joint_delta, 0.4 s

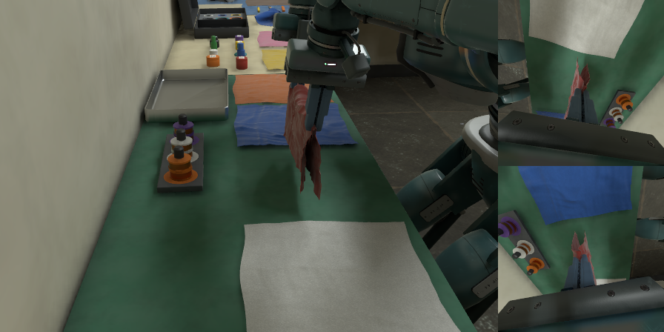R joints 93 22 -78 118 -89 92 6, 351 4 154, 11 17 -98, -99 0 -12, 2. L joints 117 66 -103 131 -75 80 -26, 352 208 156, 11 -17 -98, 99 1 11, 2. Torso joints 267. Base. Camera 476 939 449, -3 -89 -45, -100 4 -1

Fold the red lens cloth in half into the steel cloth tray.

R522498515492506513494498 L518495522490511516499498 B500500500
